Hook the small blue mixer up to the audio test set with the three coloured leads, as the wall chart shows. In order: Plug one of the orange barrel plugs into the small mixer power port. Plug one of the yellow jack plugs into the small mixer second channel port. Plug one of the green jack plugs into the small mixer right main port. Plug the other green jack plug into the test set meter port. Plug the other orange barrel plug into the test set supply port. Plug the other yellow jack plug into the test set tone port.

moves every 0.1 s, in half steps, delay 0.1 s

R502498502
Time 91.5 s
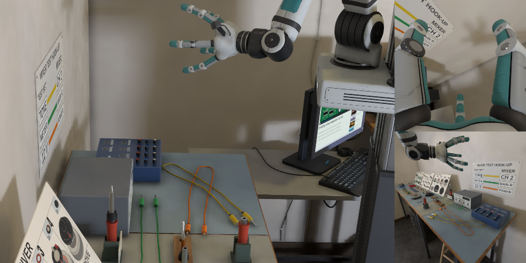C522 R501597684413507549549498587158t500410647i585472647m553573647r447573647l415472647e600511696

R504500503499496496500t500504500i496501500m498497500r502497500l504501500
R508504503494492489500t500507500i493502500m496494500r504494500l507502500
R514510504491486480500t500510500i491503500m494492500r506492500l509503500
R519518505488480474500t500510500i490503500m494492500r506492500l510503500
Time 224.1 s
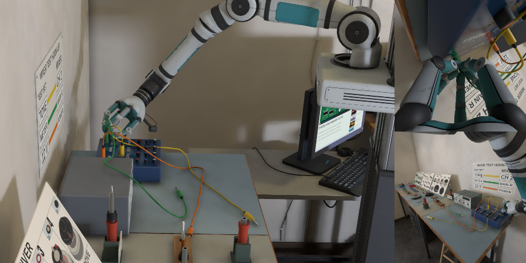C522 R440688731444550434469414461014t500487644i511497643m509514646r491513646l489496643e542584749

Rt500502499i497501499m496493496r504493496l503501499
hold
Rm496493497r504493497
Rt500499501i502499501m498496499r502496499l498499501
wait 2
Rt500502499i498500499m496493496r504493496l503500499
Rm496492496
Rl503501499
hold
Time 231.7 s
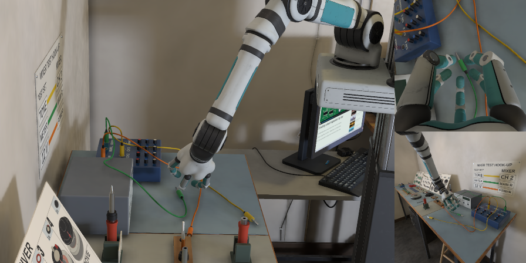C522 R503690660481574564521567429036t500474647i524492647m515521647r484521647l475492647e563565664

R491522507
R488526510496500499500
R488528510
R491528509498500500500
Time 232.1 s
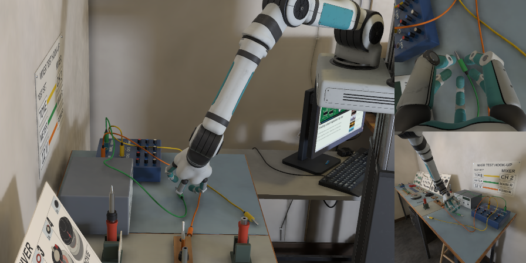C522 R500696661482576563521566428036t500474647i524492647m515521647r484521647l475492647e560570664

R493526505498500500500
R497520504
R500512502
R502508502t500502500i498501500m498498500r502498500l502500500
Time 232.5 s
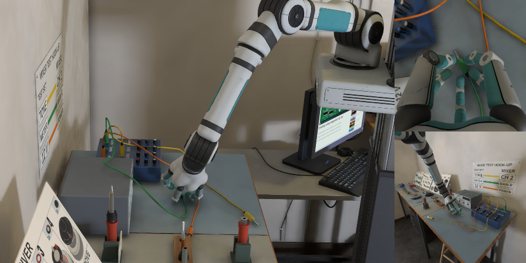C522 R499701662482576562522565427036t500474647i524492647m515521647r484521647l475492647e559574664

R504504501t500502500i497501499m497497499r503496499l503501499
R504502499t500505498i494502497m496494497r505494497l507502497
R503502496t500502500i498501500m499498500r502498500l502501500
Rt500501500i499500500m499499500r501499500l501500500
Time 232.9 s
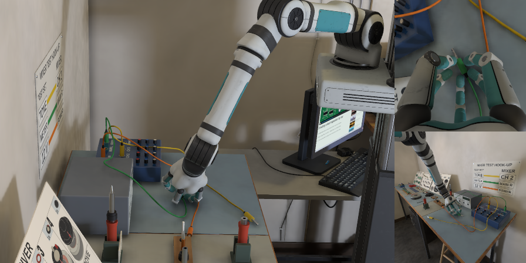C522 R499703662482576562522565427027t500477646i521493645m512517645r488517645l479493645e559575664

R502500498t500503499i496501499m497497498r502496498l503501499
R504500499t500501501i500500501m499499501r501499501l501500501
R504502499t500504501i497501501m498498501r502497501l503501501
hold
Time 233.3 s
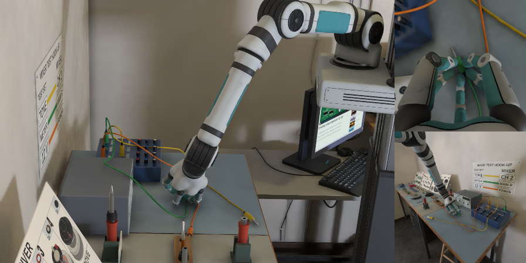C522 R499703661482576562522565427023t500479646i519494646m511516646r489516646l481494646e559576664

R502502500t500505500i496501501m498497501r502497501l504501501
R502504500502500500500t500502499i498501499m499499499r501498499l502501499
R504502501t500504498i494502497m496496497r504496497l506502497
R504502501502500500500i496501497m497498497r503497497l504501497
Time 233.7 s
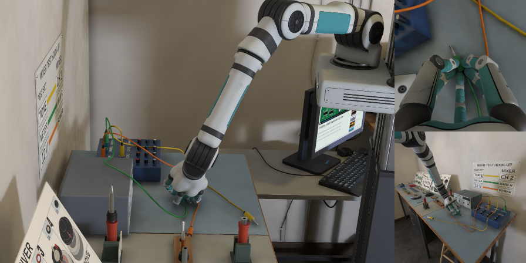C522 R499704660482576563522565427015t500483646i516495646m510512646r490511646l484495646e559577663

R502500502504500503500t500503498i496501497m497497498r504497497l504501497
R502498502t500503499i496501498m496497498r504497498l504501498
Rt500502499i497501499
hold
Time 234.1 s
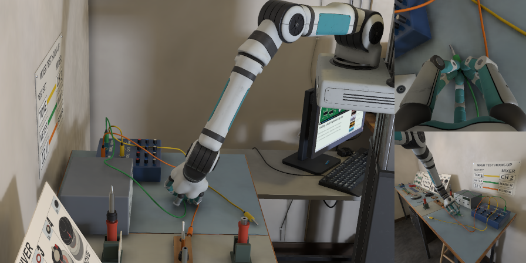C522 R499705660481574564521567429011t500487644i512496643m510510644r491510645l488496643e559578663

Rr504497498
R502498500
hold
R502492502
R502482502t500501500
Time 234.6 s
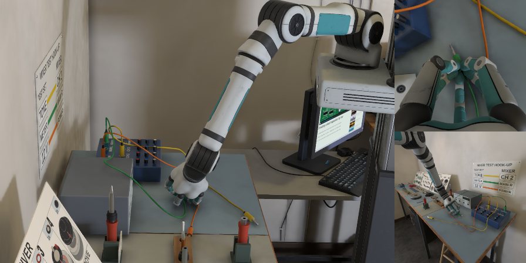C522 R499704660481574564521567429010t500487644i511496644m510510644r491509645l488496644e559578663

R502470502
R504458503i498501499
R504452503t500502499m495497498
R502450500
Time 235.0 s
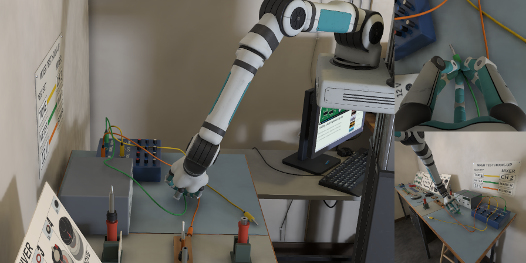C522 R499697660481574564521567429010t500487645i511496644m510510644r491509645l488496644e561571664

R502458500r505497498l502501499
R502468502
R504482503i498501499
hold
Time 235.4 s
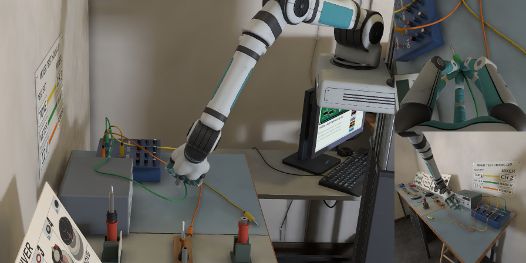C522 R499690660481575564521567428009t500488644i511496644m509509645r491509645l488496644e562565665

hold
hold
R502498502
R502496502500498500500
R502492500500490500500
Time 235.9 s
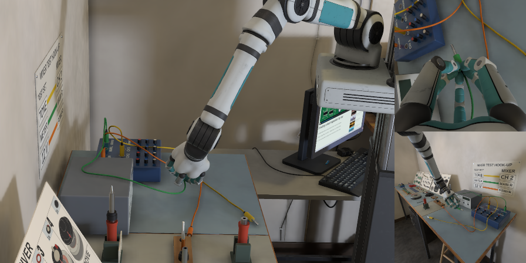C522 R499689660481574564521567429009t500488644i511496644m509509645r491509645l489496644e562565665

R503490496500482500500
R503488492502474502500
R504490490502466502500
R502494486502460502500
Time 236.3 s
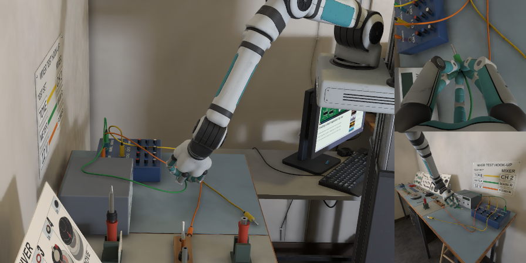C522 R499688659470574561532568434009t500488644i511496644m509509645r491509645l489496644e565561664

R498498486500454502500
R498500486500452502500
R499500484502452502500
R495502481502452502500
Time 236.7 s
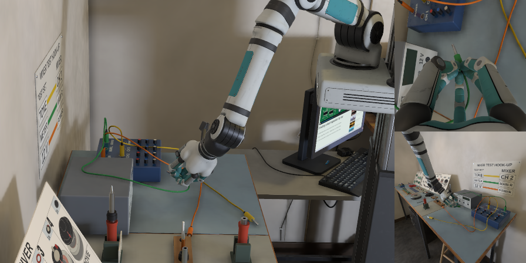C522 R498688655450573547552568449009t500488644i511496644m509509645r491509645l489496644e568555664

R493506483502452502500
R492508485500452502500
R490506484500452502500
R486508484501452504500
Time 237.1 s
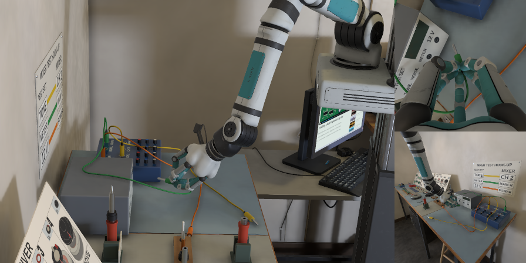C522 R495690650436572527566570472009t500488644i511496644m509509645r491509645l489496644e568553666

R482510485501454504500
R480512489500458502500
R479512491500462500500
R479510493500470502500
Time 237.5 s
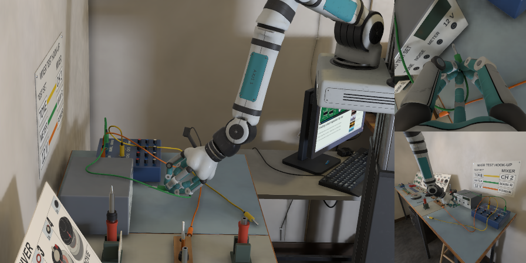C522 R491693646429571505570571495009t500488644i511496644m509509645r491509645l489496644e564554669

R479508495500478502500
R482506497500486500500
R486502500500492500500
R494500501
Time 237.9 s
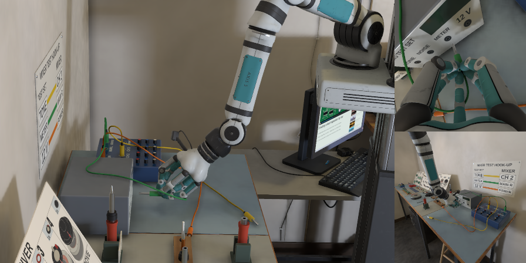C522 R486695644429570495570571506009t500488644i511496644m509509645r491509645l489496644e561556672

hold
hold
hold
hold
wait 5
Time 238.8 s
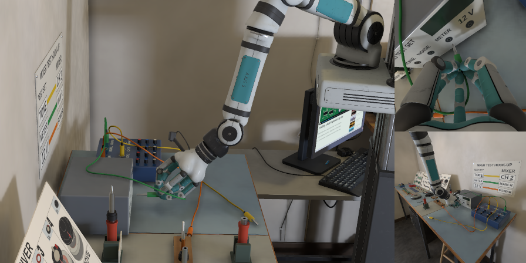C522 R485695644429570494570571506009t500488644i511496644m509509645r491509645l489496644e561556672

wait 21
R498496502500498502500
R494496501499496504500
R492498501499494504500
R491498503
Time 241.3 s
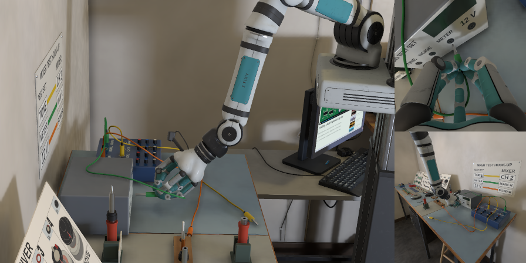C522 R484695644428569492568573508009t500488644i511496644m509509645r491509645l489496644e560557672

R491498503500498502500
R490498500
R490498500
R491498503
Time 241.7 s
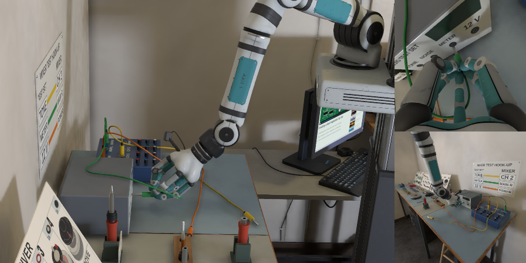C522 R481695644428568491568573509009t500488644i511496644m509509645r491509645l489496644e559558673

hold
hold
hold
R496496501
R488496500
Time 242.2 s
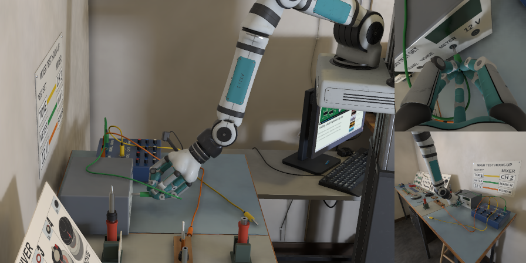C522 R480695644428568491568573509009t500488644i511496644m509509645r491509645l489496644e558558673

R486496502
R486494502
R482494499
R484496499
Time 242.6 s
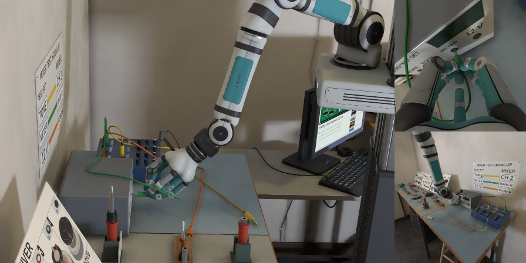C522 R477695644428569491568573509010t500488644i511496644m509510645r491509645l489496644e557559674

R484494501
R480494501l502501499
R478494501
R476494500
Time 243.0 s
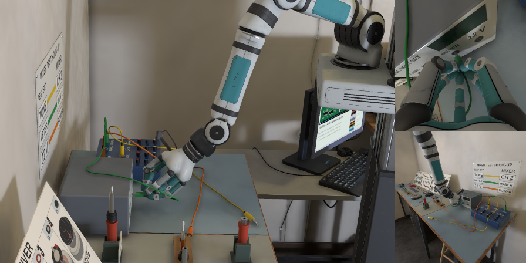C522 R476695644428569491569572509012t500488644i511497643m509513646r490511646l489496643e557559675

R472494500
R476496500
R484494501
R484494501t500499501i501499501m498497499r504498498l499499501
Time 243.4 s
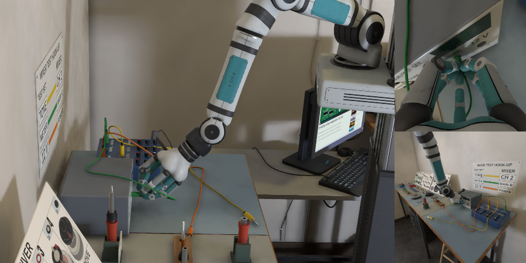C522 R473694644428569491569572509012t500488644i511497643m509513646r490511646l489497643e556560675

R482494499r504497498
hold
Rt500501499i499500499m497494497r505495497l502500499
Rt500502498i497501498m496492496r506493496l503501498
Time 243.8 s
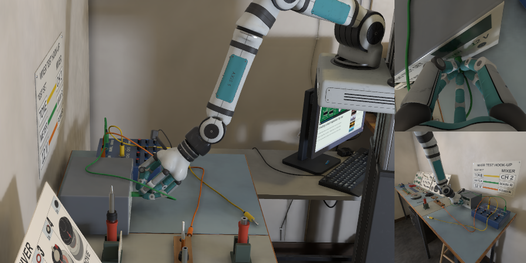C522 R473694644429569491569572509014t500487645i512496644m509514646r490513646l488497644e556560675

Rt500502499
Rt500499501i501499501m498495499r504496498l499500501
Rt500499501
Ri501499501
Rt500502499i497501499m496493497r506493496l503501499
Ri497501498m496492496l503501498
hold
Rt500499500i501499500m498495498r504496498l499499500
Ri502499501
Rl499499501
Rt500502499i498500499m496493497r506494496l502500499
R484496501i497500499l503501499
hold
Rt500499501i501499501m498495499r504496498l499499501
hold
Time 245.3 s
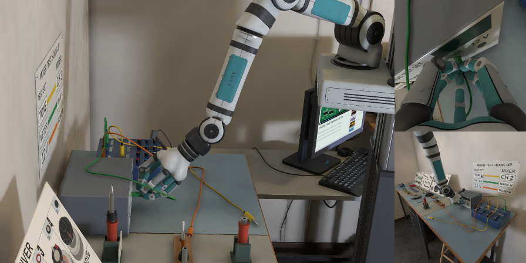C522 R473694644429569491569572509015t500487645i512496644m508514646r490513647l488496645e556560675

Rm498495498
Rt500501499i499500499m497494497r505494497l501500499
Rt500503498i497501498m497492496r506493496l503501498
hold
Rt500502499
Rt500499501i501499501m498496499r504496498l499499501
hold
hold
Rt500502499i498500499m496493497r506493496l502500499
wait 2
Rt500500499i500499500m498494498r505495497l500499500
R484496499t500499500i501499501m499495498r504496498l499499501
hold
Rt500501500i500499500m498495498r505495497l500500499
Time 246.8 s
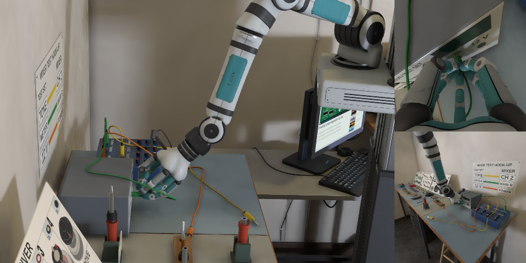C522 R473694644429569491569572509013t500488645i510497643m508514646r490512646l489497643e556560675

Rt500503499i497501498m496493496r506493496l503501498
hold
Rt500501500i499500500m498494498r505495497l501500500
Rt500499501i502499501m498495499r504496498l499499501
Rt500499500
Rr504496498
Rt500502498i497500498m496492496r506493496l502500498
Rt500502499
Rl502500499
Rt500499501i501499501m498496498r504496498l499499501
hold
Rl499499501
Rt500502499i497500499m496493497r506493496l502500499
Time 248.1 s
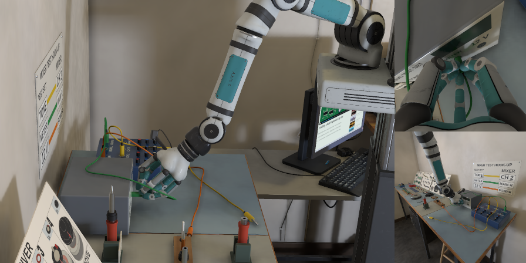C522 R473694644429569491569572509014t500487645i511497644m508514646r490512646l489496644e556560675

hold
hold
Rt500501500i500499500m497494498r505495497l500499500
Rt500499500i502499501m498495499r504496498l499499501
hold
Rm498495498
Rt500503499i497501498m496493496r506493496l503501498
Rt500503499
hold
Rt500499500i501499501m498495498r504496498l499499501
hold
hold
Rt500502499i498500499m496493497r506494496l502500499
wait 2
Rt500501500i500499500m497494498r505495498l500499500
